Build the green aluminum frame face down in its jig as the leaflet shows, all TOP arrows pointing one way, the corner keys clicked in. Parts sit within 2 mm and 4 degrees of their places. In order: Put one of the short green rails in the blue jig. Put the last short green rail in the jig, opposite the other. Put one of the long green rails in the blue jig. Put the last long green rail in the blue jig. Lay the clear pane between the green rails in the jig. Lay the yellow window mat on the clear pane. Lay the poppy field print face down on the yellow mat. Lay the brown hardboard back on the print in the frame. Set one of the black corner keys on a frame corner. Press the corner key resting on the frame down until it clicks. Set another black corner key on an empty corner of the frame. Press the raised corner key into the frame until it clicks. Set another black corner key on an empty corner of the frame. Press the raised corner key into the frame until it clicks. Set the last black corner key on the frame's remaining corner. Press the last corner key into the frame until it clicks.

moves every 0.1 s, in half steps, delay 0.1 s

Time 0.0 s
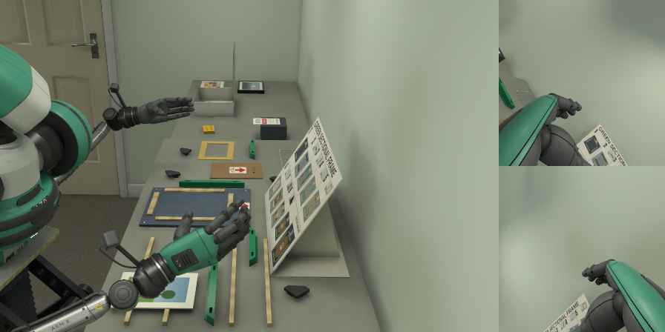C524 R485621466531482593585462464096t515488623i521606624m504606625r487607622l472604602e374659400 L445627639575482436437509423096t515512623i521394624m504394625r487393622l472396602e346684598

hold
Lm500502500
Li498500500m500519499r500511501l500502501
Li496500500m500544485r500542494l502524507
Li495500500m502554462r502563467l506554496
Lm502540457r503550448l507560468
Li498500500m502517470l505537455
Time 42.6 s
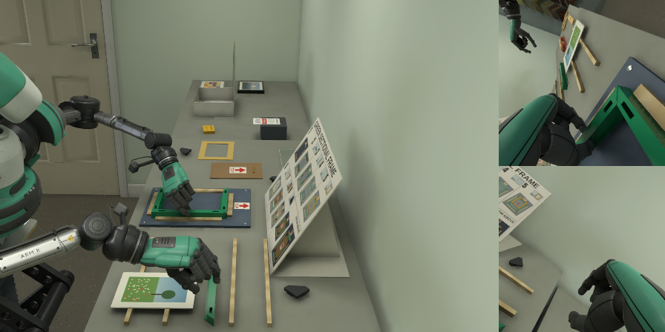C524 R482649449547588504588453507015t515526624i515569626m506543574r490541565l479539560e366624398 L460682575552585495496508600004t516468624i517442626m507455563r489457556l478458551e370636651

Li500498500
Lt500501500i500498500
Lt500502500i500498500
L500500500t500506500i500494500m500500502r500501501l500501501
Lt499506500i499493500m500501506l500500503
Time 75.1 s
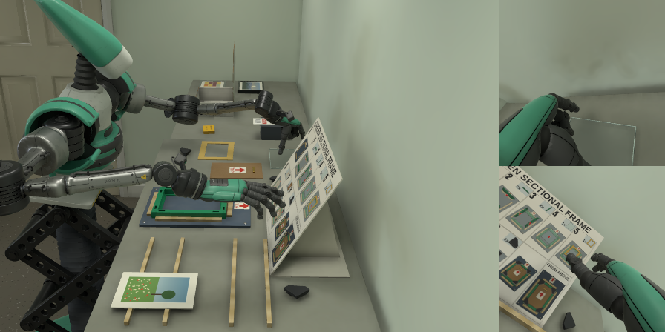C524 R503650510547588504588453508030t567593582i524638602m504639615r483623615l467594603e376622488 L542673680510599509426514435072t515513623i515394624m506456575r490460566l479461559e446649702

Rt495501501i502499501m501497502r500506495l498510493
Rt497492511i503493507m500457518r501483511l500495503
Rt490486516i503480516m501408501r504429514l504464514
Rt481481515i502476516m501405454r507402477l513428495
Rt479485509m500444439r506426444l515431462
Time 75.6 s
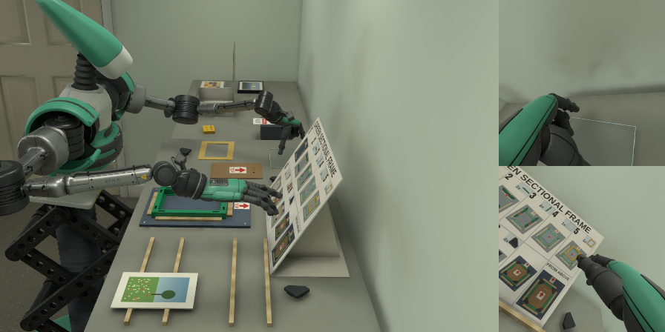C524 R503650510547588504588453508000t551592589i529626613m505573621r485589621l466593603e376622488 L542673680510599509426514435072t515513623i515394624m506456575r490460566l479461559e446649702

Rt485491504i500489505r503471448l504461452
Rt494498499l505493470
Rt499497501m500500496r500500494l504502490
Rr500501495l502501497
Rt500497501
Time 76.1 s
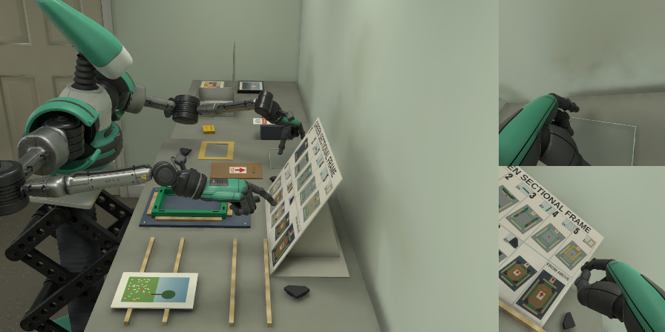C524 R503650510547588504588453508000t533579595i529611621m505540564r490537561l478538555e376622488 L542673680510599509426514435072t515513623i515394624m506456575r490460566l479461559e446649702

Rl500500499
Lt500499500i500505501
R502502516500498500500t499500500 L503498503499508501500t500493502i500512502
R502504538499496501500 L507498507497518503500t500488501i500516498
R503508566499492501500 L512500511497530506500t500486500i500514493
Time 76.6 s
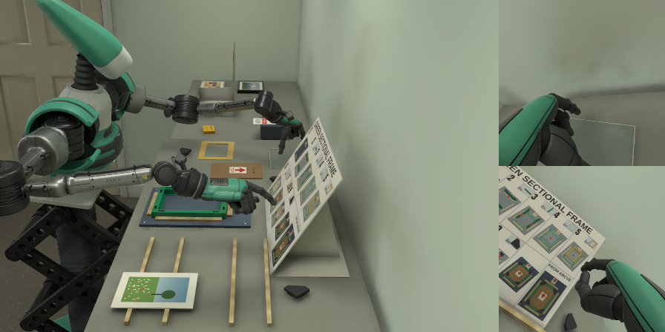C524 R503650512547588505588453508000t533578595i529611621m505540564r490538559l478538555e376622488 L543673680510599508423513438064t515509624i515404625m506456575r490460566l479461559e446649702

R505512590500488503500 L516500515495542509500t500488497i500512487
R508516607500486503500 L519498518493550510500t500490492i501511486
R508516616499486504500 L520498519495556511500t500488484i501510490e496480521
R509516619499486504500 L522498521496558513500t500491486i501510496
R510516620500486503500 L522498521498558514500t501489490i501509499
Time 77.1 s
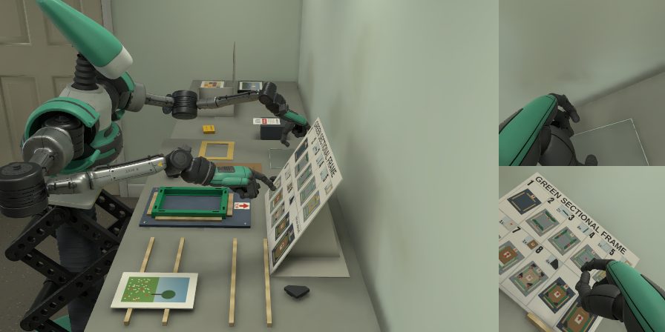C524 R505654542543590509588456520000t532578595i529611621m505540564r490538559l478538555e390623488 L548673685501600501402501481029t516485610i517427608m506456575r490460566l479461559e445645707

R509518621500484503500 L523498519499558513500t501490497i501505500
R507516620500484503500 L524500518499558513500t501490499i501505500
R507516620500486503500e585506523 L520518516500550511500t500497500i500502499
R507516620499486501500e588506532 L514540511503540508500t500497498i501508497m500500498r500500498l500500499
R509516619497484503500e590508539 L509550508504526504500t500503500i500501500m500500499r500501500l500500501
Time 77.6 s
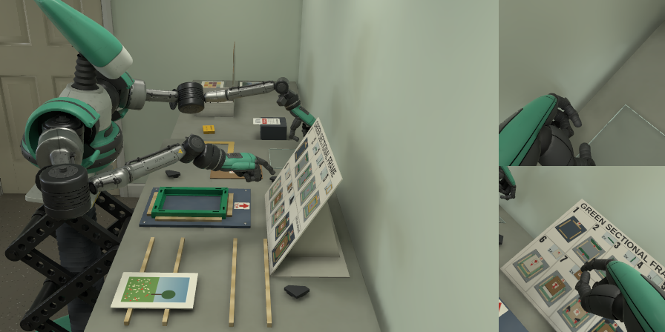C524 R506659575539591514585459532000t532578595i529611621m505540564r490538559l478538555e412626494 L553678689489599503405489529014t517475606i518435607m506456574r490459565l479461559e452636697

R507516620499484504500e590510547 L503542506t501498500i500500501r500500501l500500501
R507518620500486503500e588512556 L499530504t500497500i500502500r500500501
R509514621499486501500e584510563 L500508503500500500500t501488496i502510495m500500498r500499498l500500498
R507516620499486501500e580510570 Lt500498500i500499500m500500501r499500500l500500499
R506518619499486501500e574512576 Lr500500501l500500501
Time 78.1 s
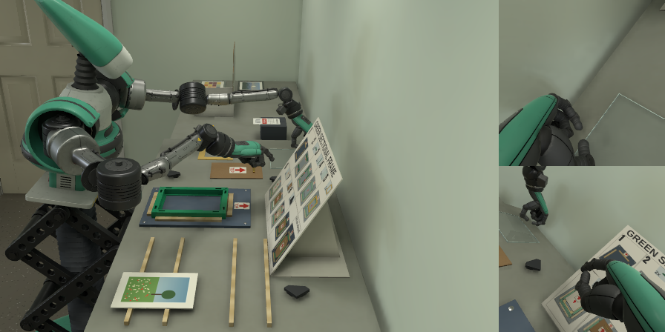C524 R508663605534592518582462543000t532578595i529611621m505540564r490538559l478538555e432628506 L553684689489599504407488534004t518468604i519442605m506456572r490459565l479461559e453636694

R507516620499484501500e569512585 Lr500500501l500500501
R509516619499484501500e560510588
R507516620500486503500e553508592
R507516620500486503500e546508596
R509516619499484501500e538506600
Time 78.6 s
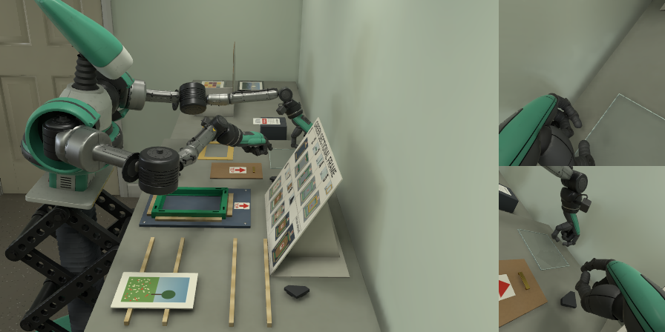C524 R509668638529594521576465555000t532578595i529611621m505540564r490538559l478538555e449630529 L553684689489599504407488534010t517471606i518435607m506456574r490460566l478461560e453636694

R509516619499484501500e529506605
R509516619499486501500e521504608
R507522617499486501500e511506610
R506538592500488500500e504518592
R506560558e496530562
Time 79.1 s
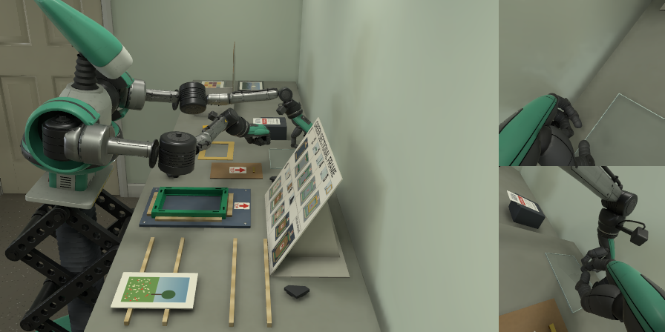C524 R511676672523595522568468566000t532578595i529611621m505540564r490538559l478538555e456632563 L553684689489599504407488534010t517471606i518435607m506456574r490460566l478461560e453636694

R505564527501498499500
R503550506 L500498497
R501528499
R500510497500500500500
hold
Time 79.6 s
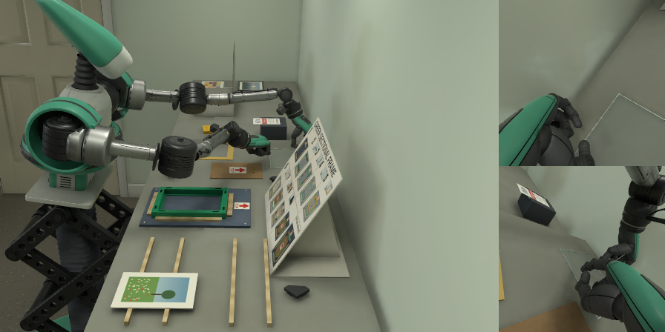C524 R512686675523595523567467567000t532578595i529611621m505540564r490538559l478538555e455638568 L553684689489599504407488534010t517471606i518435607m506456574r490460566l478461560e453636694

hold
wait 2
R499514501 L497514500
R497530503 L494530500
R496532504 L496532502
R497524503 L499524501
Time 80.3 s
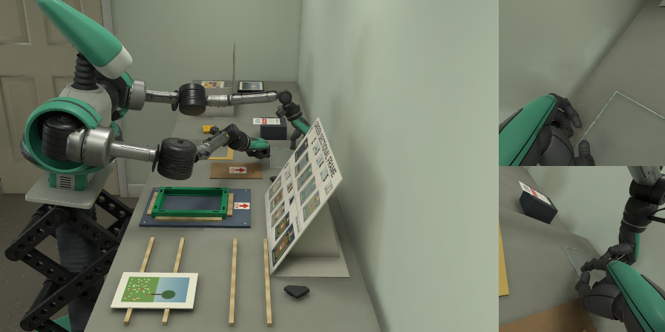C524 R511691676523595523567468567000t532578595i529611621m505540564r490538559l478538555e454641569 L552688689489599504407488534010t517471606i518435607m506456574r490460566l478461560e452639695

R499518499 L499518501
R499514499 L499514499
R499508499 L499508499
Ri500499501
Ri500498501 Li499499501
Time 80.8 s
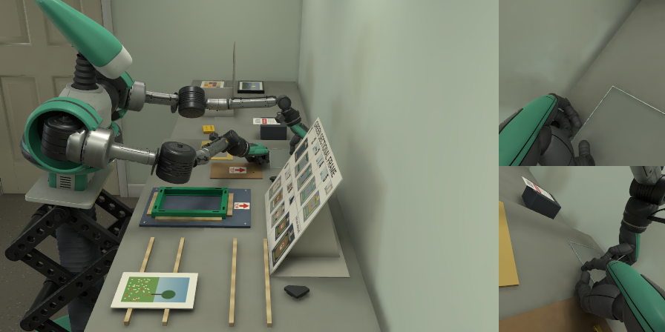C524 R511694676523594523567467567000t532578595i529612620m505540564r490538559l478538555e454643569 L552691689489599504406489534010t517471606i518436607m506456574r490460566l478461560e452640694

Ri500497502 Li499499502
Ri500496502
R501504501 L500504503
R504504501i500498501 L500504503i499498502
L493504502
L486504500
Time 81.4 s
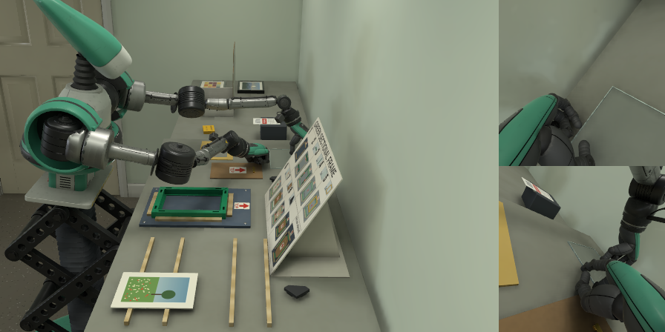C524 R511694676523594524567467567000t532578595i529612621m505540564r490538559l478538555e454643569 L552691689490599504406489534010t517471606i518436608m506456574r490460566l478461560e452639694

Ri500498500 L484506502
L487506502
Ri499498500 L493500502499500499500
Ri498496501 L496492502498498496500i500504499
L494482503497498492500i501505498
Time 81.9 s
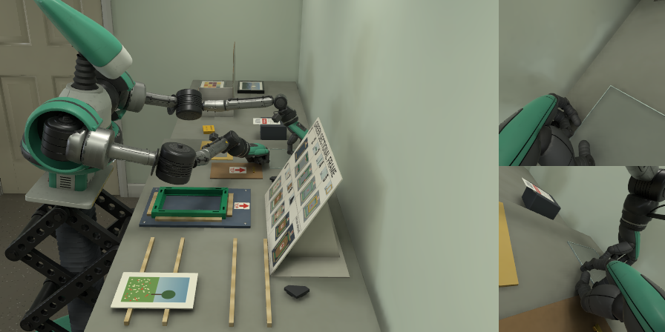C524 R511694676523594524566466567000t532578595i530611621m505540564r490538559l478538555e454643569 L550690689491600503406491533013t517471606i517431610m506456574r490460566l478461560e449644699

L493474502495498487500i501506498
Ri498496501 L490468502494498483500i501507497
L486462500492496482500
Ri497495502 L480458500491496478500i501507497
L475456501491496475500i501508497
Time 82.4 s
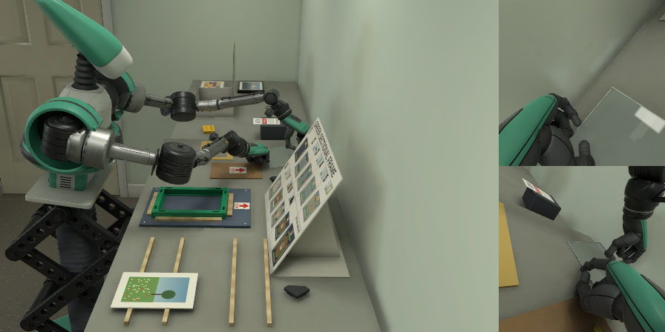C524 R511694676523594524566466567000t532578595i530609621m505540564r490538559l478538555e454643569 L548680689509600498405509530012t517471606i517432609m506456574r490460566l478461560e440650711

Ri497495502 L469458501491494475500i501508497
R503506497i497496502 L463460501492494473500i501508496e439514558
R503506497 L458464501491496472500i501508496
Ri497497501 L452468498491496472500i501508497
Ri497498501 L449476498492496473500
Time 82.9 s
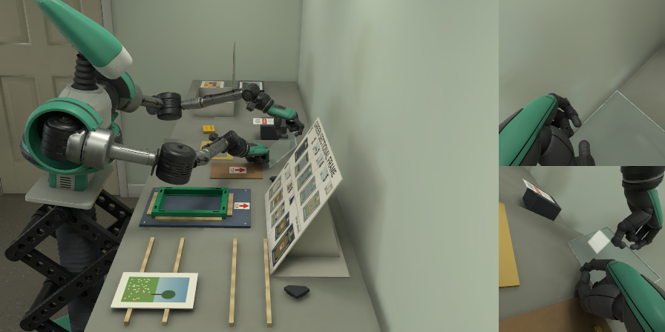C524 R511694676523594524566466567000t532578595i529609622m505540564r490538559l478538555e454643569 L541669689533594492409534524011t517471606i517434607m506456574r490460566l478461560e428653723

L448482500492496473500i501507498
L446488498492496473500i501507498
Ri498498501 L448494497494496475500
L453500497495496479500i501505499
R504504498i498498501 L460506495497496483500i500504500
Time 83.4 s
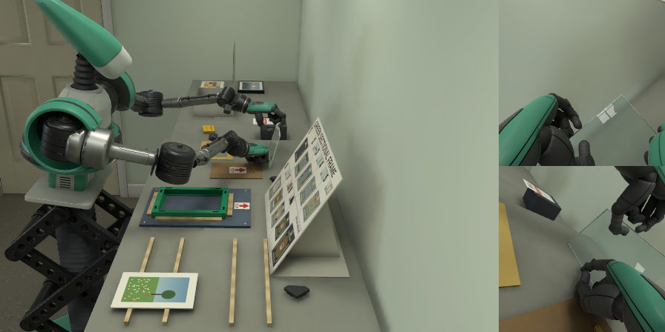C524 R511694676523594524566466567000t532578595i528610622m505540564r490538559l478538555e454643569 L529662689557581489420558516009t517471606i518438606m506456574r490460566l478461560e409655734

R501496496 L469508495497498486500i500503501
R497488494 L477510498498500490500i500502501
R487480493 L483510498498500493500i500501501
R473476491i501501500e505484477 L482512496498498493500
R460476487i502502499 L480512498498498493500i500500501
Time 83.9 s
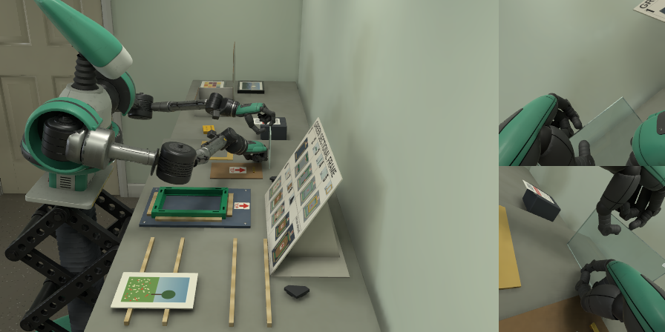C524 R508691675523594523567467567000t532578595i527608622m505540564r490538559l478538555e454642567 L522661689567573488428568513009t517471606i518438606m506456574r490460566l478461560e398658735

R452478484 L483510498498498493500i500500502
R450480483 L490510499
R453482483 L499508499
R459486485 L503498500i500501500
R467490488 L503490500e506486508
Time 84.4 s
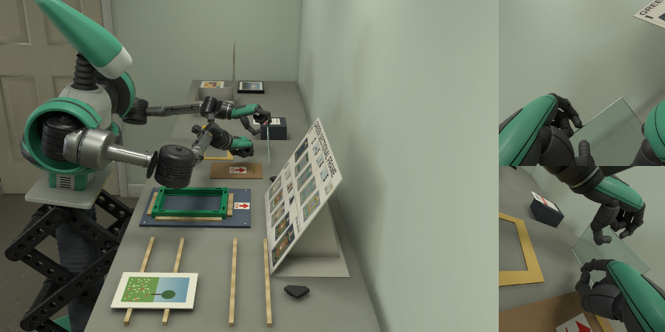C524 R495685670523594523567467567000t532578595i528610621m505540564r490538559l478538555e455641557 L519662688570570488431571512010t517471606i518436608m506456574r490460566l478461560e393662734

R477492492 L500488500
R484494496 L500494500500498506500i500499500
L506504500502486530500e540486499
L513510498506474558500e583494482
R501500499 L511510497507476571500e604494469
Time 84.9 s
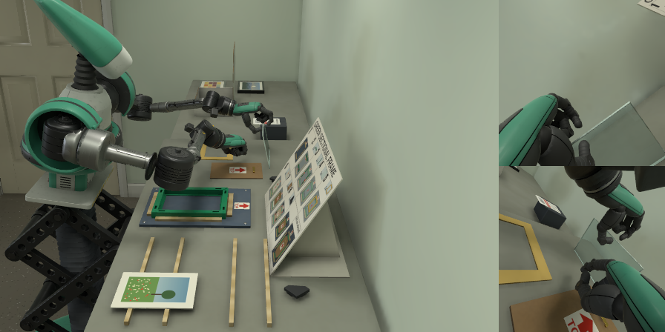C524 R491683669523595523567467567000t532578595i528610621m505540564r490538559l478538555e455641556 L520662689554584495416554505011t517471606i518435608m506456574r490460566l478461560e403659733

L510510496507486568500i500502499
L504506498504492551500t500499500
L497502500501496528500t501492497i501507496m500500498r500500499l501500499
L494502500500500511500t500497500i500503500m499500500r500501500l501500500
Lt500497500i500500501m500500501
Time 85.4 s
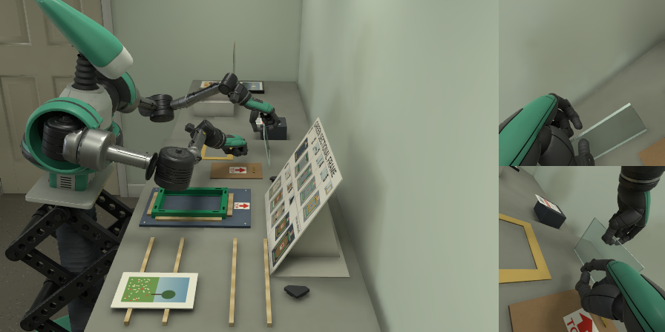C524 R491684669523595523567467567000t532578595i528610621m505540564r490538559l478538555e455641556 L519664688518598500402518499004t518467605i518440606m506456573r490460566l479461559e419657727

Lt501494498i501506498m500500499r500500499l500500499
Lt500500501i500501501m500500501r500499500l500500501
Lt500498499i500503499m500500499r500499500l500500499
Lt500493496i501507497m500500497r500499498l500500498
Lt500499501i500502501m500500501r500500501l500500501
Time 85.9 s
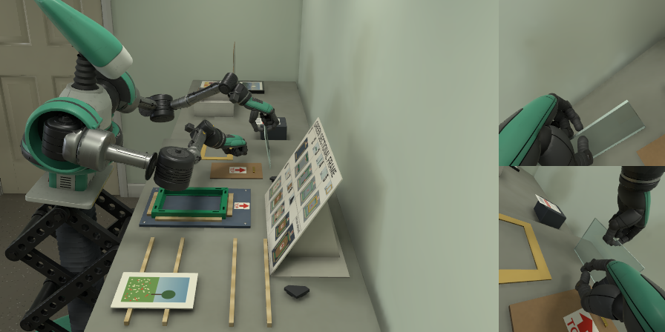C524 R491684669523595523567467567000t532578595i528610621m505540564r490538559l478538555e455641556 L519664688518598500402518500000t518465605i519443606m506457573r490459566l479461559e419657727

Lt500503502i500502502m500500502l500500501
Lt500502502i500498502r500500501
Lt500497499i500502499m500500499r500500498l500500499
Lt501493497i501505497m500500497r500500497l501500497
Lt500494497m500500497r500500497
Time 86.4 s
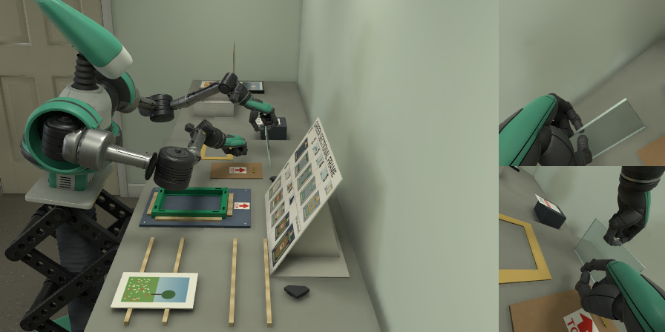C524 R491684669523595523567467567000t532578595i528610621m505540564r490538559l478538555e455641556 L519664688518598500402518500000t518462606i519445607m506457572r490459565l478461559e419657727

Lt500495498i501504498m500500497r500500497l501499497
Lm500500497r500500497
R497496500 L499496501m500500497r500500497l500500498
R486480500e503484497 L500486500500500503500i500505498m500500497r500500497l500500498
R477462495 L503472500500500506500m500500497l500500498
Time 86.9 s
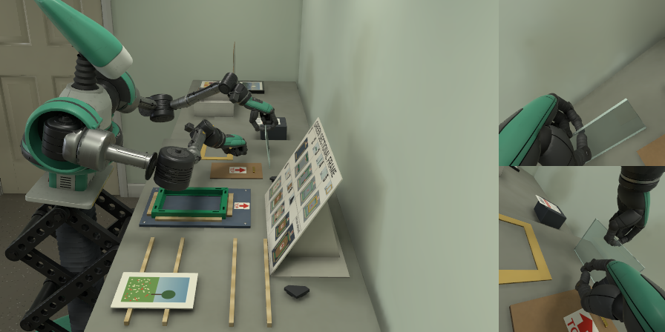C524 R491683669523595523567468567000t532578595i528610621m505540564r490538559l478538555e455641556 L519664688517598500402517500000t518461605i519446607m506457567r490460560l479460555e419657727

R482450469500504500500 L506460500500500511500t501495498m500500497r500499497l500499498
R496448438501508499500 L511454500500500520500
R506460404501512499500e487480415 L513458498501500523500m500499498l500499498
R510474382501514499500e475484399 L511468497502500518500i501506497r499499499
R510480374503516497500e462490392 L504480498502500510500
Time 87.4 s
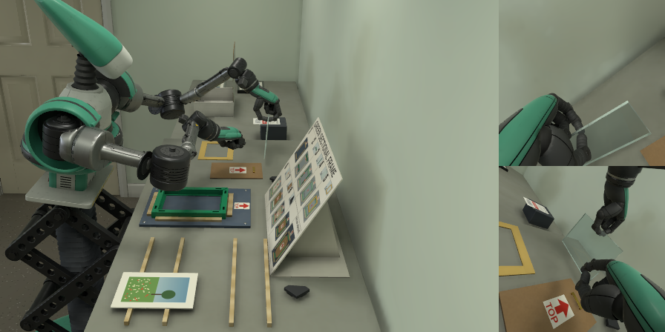C524 R489671650526594522572466561000t532578595i528610621m505540564r490538559l478538555e452634538 L521654688501600500400501500000t518461606i519447607m507456563r490459557l478459551e431650721

R508480375503516497500e452490394
R508482375501516499500e444488400 Lt501494497m500499500r500499499l500499500
R510482374501516499500e434484401
R510482374501516499500
R510482374500516497500
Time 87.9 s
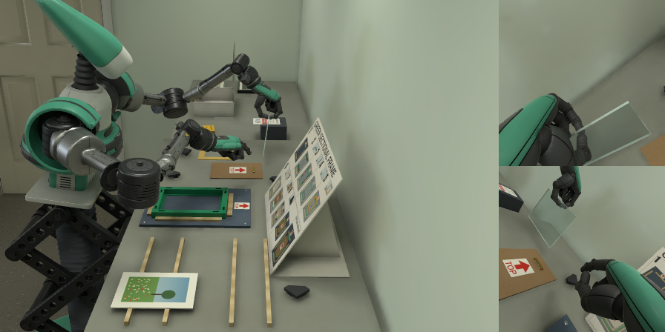C524 R492666616532593520579462548000t532578595i528610621m505540564r490538559l478538555e436631511 L521653688500600500400500500000t518461606i519447608m507455563r490457556l478458551e432649721

R510480374500516497500
R510480374501516499500
R508482375501516499500
R510482377500516497500
R511482375500516497500
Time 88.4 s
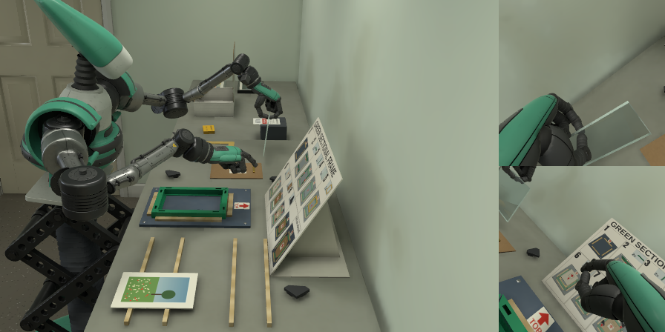C524 R495661585537591516584460537000t532578595i528610621m505540564r490538559l478538555e416628495 L521653688500600500400500500000t518461606i519447608m507455563r490457556l478458551e432649721

R511480375501516496500
R508480375501516496500
R508480375500516497500
R510480377500516497500
R510482377503516497500
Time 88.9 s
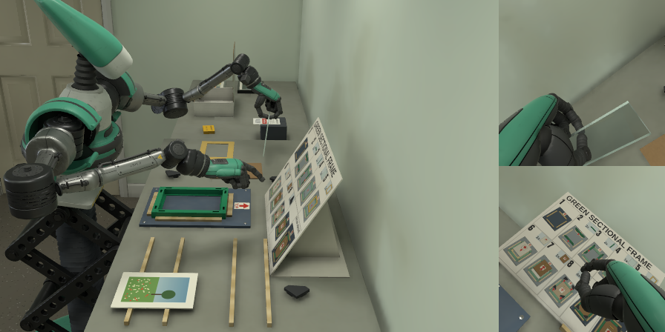C524 R499656551542590511587457524000t532578595i528610621m505540564r490538559l478538555e391624488 L521653688500600500400500500000t518461606i519447608m507455563r490457556l478458551e432649721

R510482377501516496500e448496497
R508482378500516497500e458500501
R507482388500514497500
R508486402500512497500
R505488428500510497500
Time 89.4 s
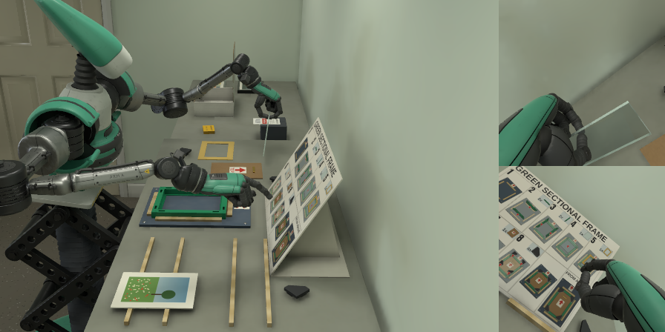C524 R502651517546589506588453511000t532578595i528610621m505540564r490538559l478538555e377622488 L521653688500600500400500500000t518461606i519447608m507455563r490457556l478458551e432649721

R503492453499508499500
R501496476
hold
R500498500500500500500 L500498500
hold
R500500500
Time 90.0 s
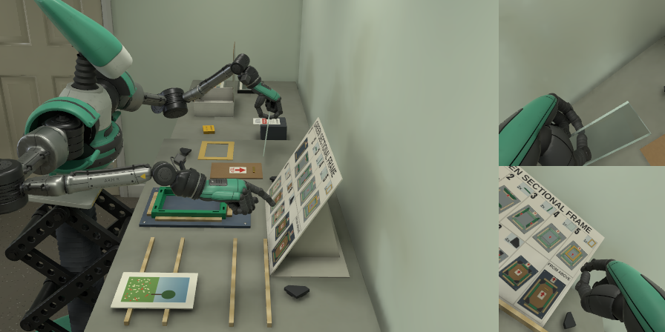C524 R503650510547588504588453508000t532578595i528610621m505540564r490538559l478538555e376621488 L521653688500600500400500500000t518461606i519447608m507455563r490457556l478458551e432649721

L497500497
L488500480499506501500
L475498460499512501500
L460496434500520500500
L448498415501526501500
L440500401500530503500
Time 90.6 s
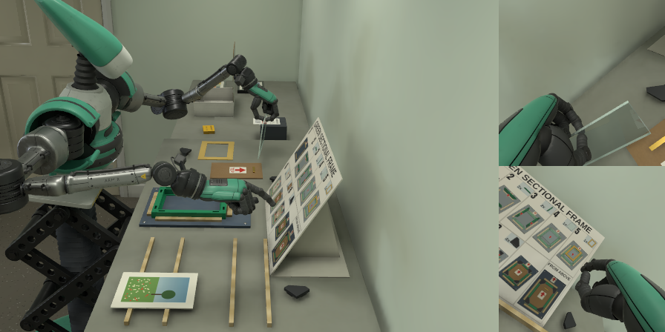C524 R503650510547588504588453508000t532578595i528610621m505540564r490538559l478538555e376621488 L516653680500600500400500508000t518461606i519447608m507455563r490457556l478458551e432651720

L435498397500530503500
L435498394500532503500
L435498394500534503500
L435498394500532503500
L435498394502532504500
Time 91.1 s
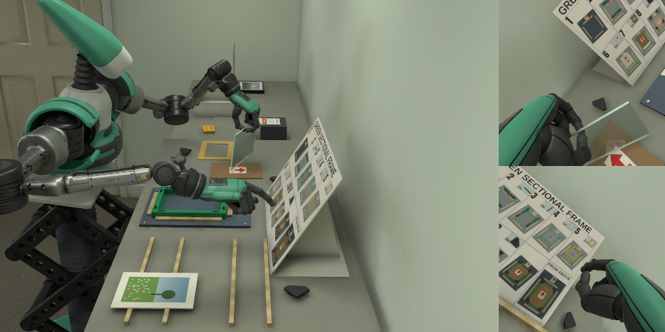C524 R503650510547588504588453508000t532578595i528610621m505540564r490538559l478538555e376621488 L499653652498600501407498537000t518461606i519447608m507455563r490457556l478458551e436654714

L435498394502532504500
L435498394500532503500
L435498394500532503500e533498445
L435498394500532503500e534478455
L435498394500534503500e533476448
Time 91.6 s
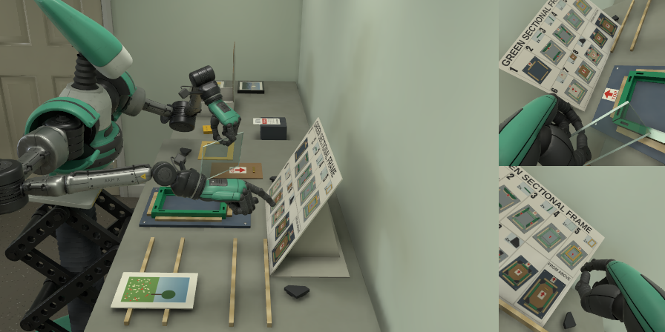C524 R503650510547588504588453508000t532578595i528610621m505540564r490538559l478538555e376622488 L480652620497600504424495565000t518461606i519447608m507455563r490457556l478458551e446654698

L437498398500532503500e528486436
L441498405500528503500
L448498418500524500500
L463498440500520500500e513482460
L476498461499512501500e512474484
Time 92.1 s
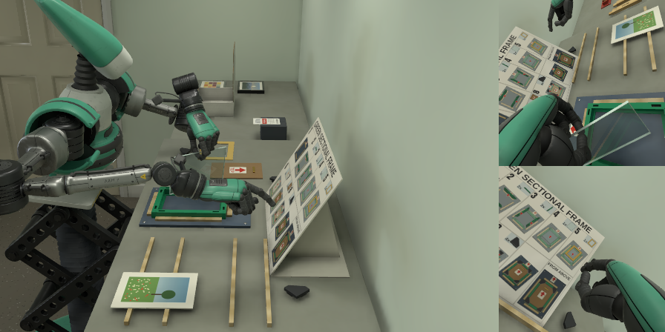C524 R503650510547588504588453508000t532578595i528610621m505540564r490538559l478538555e376622488 L465652595497600507444493583000t518461606i519447608m507455563r490457556l478458551e452650682

L488498483499506501500e507482498
hold
hold
L500498500
L500500500
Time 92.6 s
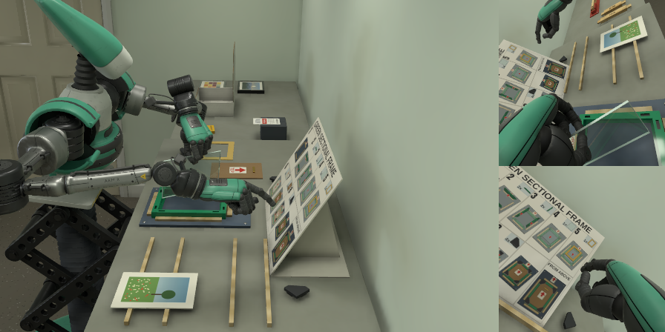C524 R503650510547588504588453508000t532578595i528610621m505540564r490538559l478538555e376622488 L463652591496600507448493585000t518461606i519447608m507455563r490457556l478458551e453647681

L501506499
L503512500
L503514500
L503514500
L501514499
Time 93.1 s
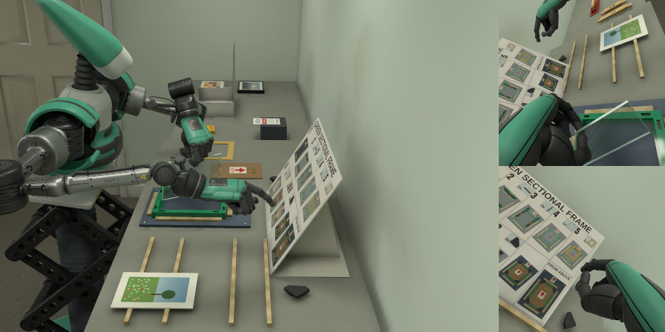C524 R503650510547588504588453508000t532578595i528610621m505540564r490538559l478538555e376622488 L463655591496600506448493585000t518461606i519447608m507455563r490457556l478458551e452649682

L500514500
L500512500
L500512500
L499512501
L499510501500502500500
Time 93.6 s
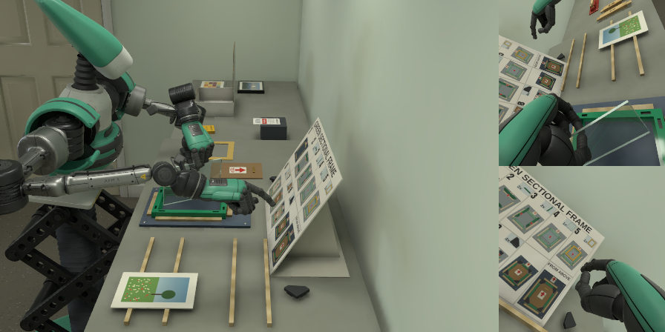C524 R503650510547588504588453508000t532578595i528610621m505540564r490538559l478538555e376622488 L463658591496600506448493585000t518461606i519447608m507455563r490457556l478458551e452650683

L497504509500514500500
L495500517501526499500
L493500521503530500500
L495500523503532500500
L493498521501532501500
